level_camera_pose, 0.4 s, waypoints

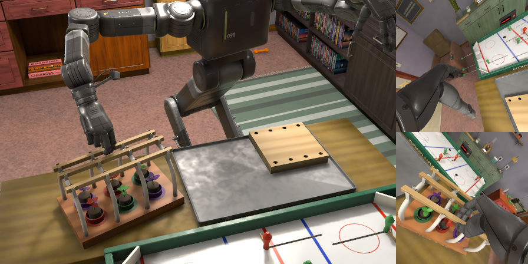R -280 796 1054, -1 100 0, 53 0 -85, 9, tips 15 34 124, 24 58 125, 6 58 125, -10 42 56, -22 42 51. L 473 552 1205, 0 100 1, -50 0 87, 96, tips 15 12 123, 21 -106 124, 4 -106 125, -13 -107 122, -28 -104 102. Base. Camera 979, -1 58 82, 100 2 0
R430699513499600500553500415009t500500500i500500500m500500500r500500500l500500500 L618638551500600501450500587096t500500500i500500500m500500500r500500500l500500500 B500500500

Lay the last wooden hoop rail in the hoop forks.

R430699513499600500553500415016t500497500i500503500m500503500r499500501
